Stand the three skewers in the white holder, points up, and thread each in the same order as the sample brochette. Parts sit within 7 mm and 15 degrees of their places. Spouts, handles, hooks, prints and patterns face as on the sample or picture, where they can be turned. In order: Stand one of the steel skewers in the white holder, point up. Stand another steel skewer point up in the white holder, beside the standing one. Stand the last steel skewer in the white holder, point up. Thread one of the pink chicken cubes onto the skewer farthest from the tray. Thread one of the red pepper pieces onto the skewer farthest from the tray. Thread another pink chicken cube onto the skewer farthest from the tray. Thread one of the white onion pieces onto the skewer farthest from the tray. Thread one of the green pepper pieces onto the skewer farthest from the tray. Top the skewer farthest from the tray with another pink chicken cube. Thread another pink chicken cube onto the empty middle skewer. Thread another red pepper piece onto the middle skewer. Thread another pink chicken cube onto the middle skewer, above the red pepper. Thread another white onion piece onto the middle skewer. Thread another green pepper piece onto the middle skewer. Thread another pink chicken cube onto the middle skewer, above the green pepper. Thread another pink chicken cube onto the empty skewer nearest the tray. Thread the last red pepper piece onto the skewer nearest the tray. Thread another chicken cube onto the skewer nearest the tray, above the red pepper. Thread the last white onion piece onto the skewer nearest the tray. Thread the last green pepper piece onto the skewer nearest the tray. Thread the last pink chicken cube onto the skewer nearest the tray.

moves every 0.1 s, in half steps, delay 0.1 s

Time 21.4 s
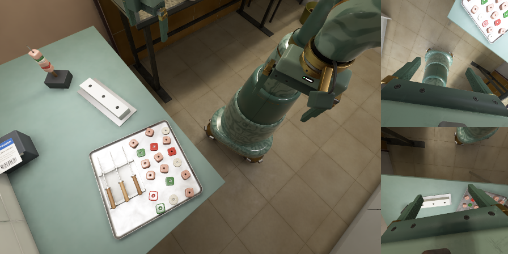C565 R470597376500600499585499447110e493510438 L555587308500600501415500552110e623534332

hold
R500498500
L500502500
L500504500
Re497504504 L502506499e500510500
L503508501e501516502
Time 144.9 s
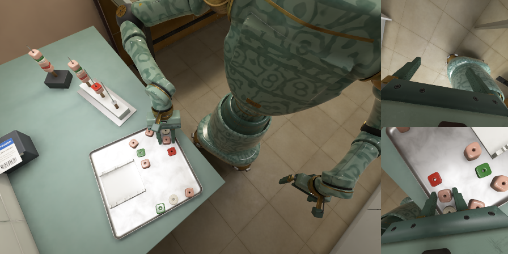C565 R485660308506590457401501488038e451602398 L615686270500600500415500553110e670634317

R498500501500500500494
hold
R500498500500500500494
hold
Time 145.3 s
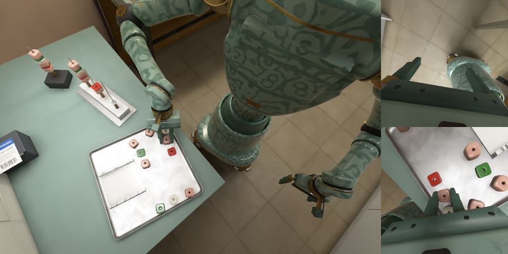C565 R484660308506590457401501488028e451602398 L615686270500600500415500553110e670634317

R500494500498500501494
R500466500
R498436505500502500500
R481424524502510499500
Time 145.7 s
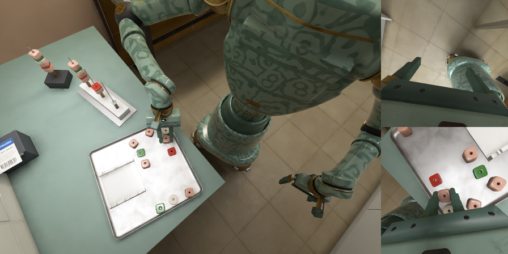C565 R484655308505590456401500488027e451601398 L615686270500600500415500553110e670634317

R461426543502518499500
R447432559500526500500
R441442569500530500500
R438444571500530500500
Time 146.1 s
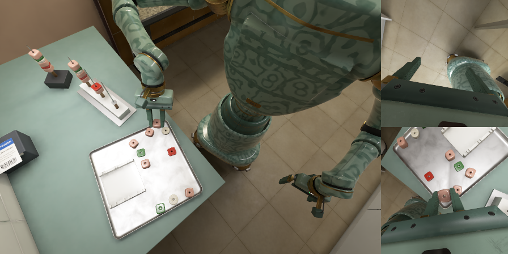C565 R475639319499590456400500504027e448588408 L615686270500600500415500553110e670634317

R437444569500530500500
R434444568500530500500
R430444566500530500500
R427446559502532499500
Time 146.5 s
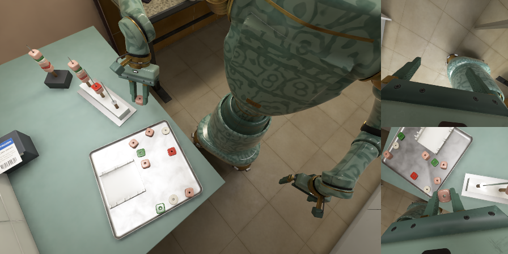C565 R459625336488590458405501530027e456566430 L615686270500600500415500552110e670634317

R423446551503532501500
R417446543501530502500
R414446538500530500500e522480525
R423454529500526500500
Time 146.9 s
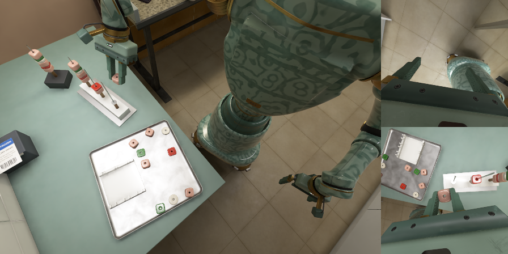C565 R443615345479590462413501549027e461558437 L615686270500600500415500553110e670634317

R439466518501522502500
R466480509501512502500
hold
hold
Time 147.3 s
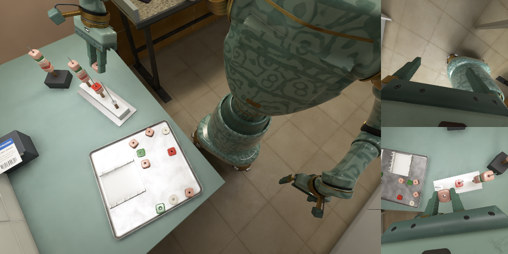C565 R432609348475590465420501560027e462557438 L615686270500600500415500553110e670634317

hold
R478502505500500500492
R453504509
R443504512
R443502512
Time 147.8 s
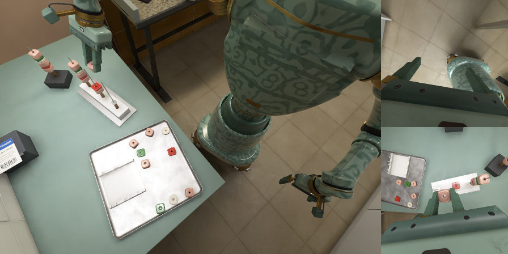C565 R427609349475590465420501560027e462557438 L615686270500600500415500553110e670634316

R457504509
R476510506
R490518503
R498528501
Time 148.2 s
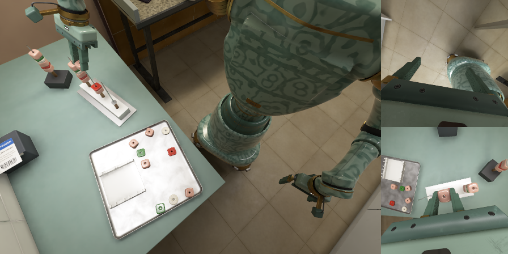C565 R418611351475590465420501560027e461559437 L615686270500600500415500553110e670634317

R500548500
R501568502
R501590502
R500596500
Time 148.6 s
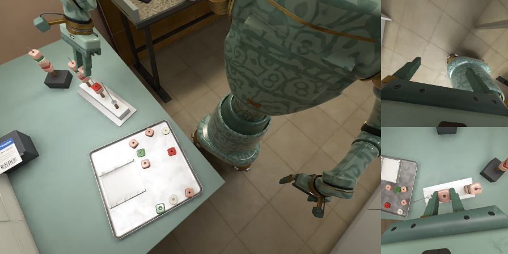C565 R417621351473590464420500560027e460560436 L615686270500600500415500552110e670634317

R501588502
R501572502502500499500
R503546501
R503526501
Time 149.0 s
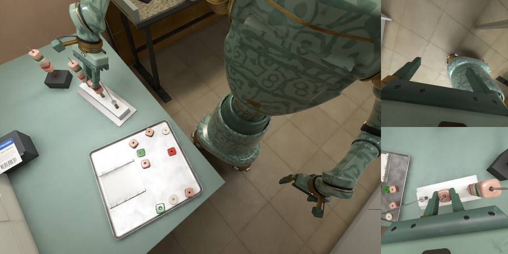C565 R417634351473589464420500560027e458562434 L615686270500600500415500553110e670634317

hold
hold
R500510500
R500504500503500496511
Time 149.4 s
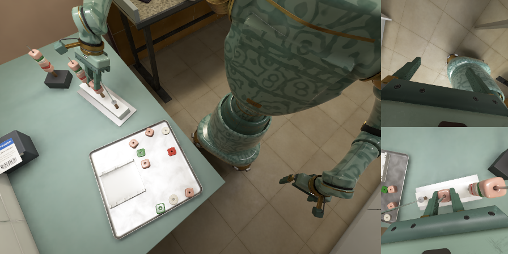C565 R417635351473589464420500560027e458562434 L615686270500600500415500553110e670634317

R500502500
R500500500500500500500
hold
R505496504
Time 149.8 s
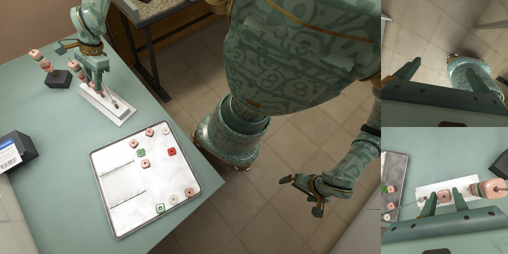C565 R417635351474590465420501560038e458562434 L615686270500600500415500553110e670634316

R520492526
R540486547500502500504e535462536
R563488539500508500500e535466536
R581500516500514500500
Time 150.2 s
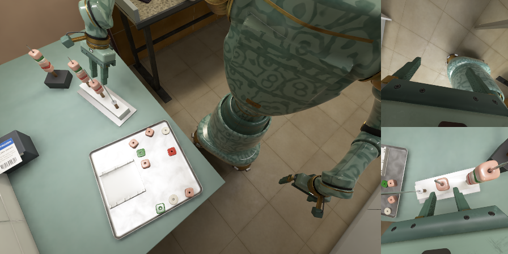C565 R423633357473590465421500561042e462558438 L615686270500600500415500553110e670634316

R585514481502518499500
R582526450501522497500
R578528437499524498500
R578528434500526500500
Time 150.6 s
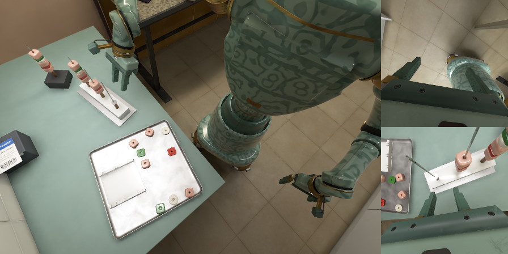C565 R442637351469590470431500572042e461559437 L615686270500600500415500552110e670634317

R579526436500528500500
R578526437500526500500
R578528437500526500500
R577528440500526500500e484598378
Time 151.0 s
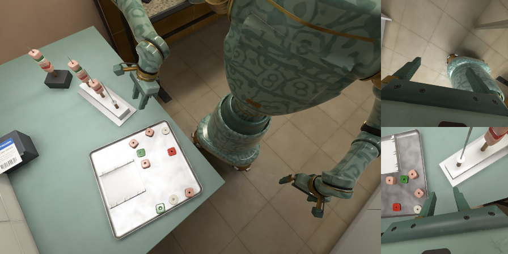C565 R459643337464590476446501584042e450580419 L615686270500600500415500553110e670634317

R579526439500526500500
R576524438501524502500
R567522447501522502500
R553518459500518500500
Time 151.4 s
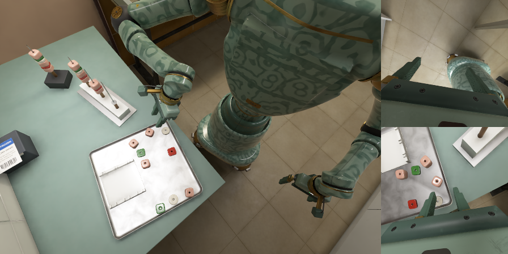C565 R476649324460590484463500593042e450599391 L615686270500600500415500553110e670634316

R529508478
R510502493
hold
hold
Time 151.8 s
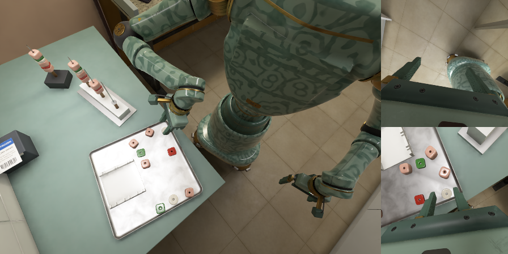C565 R481650319459590486468500595042e453604378 L615686270500600500415500553110e670634316

R501522502
R502544504
R501544502
R500530500
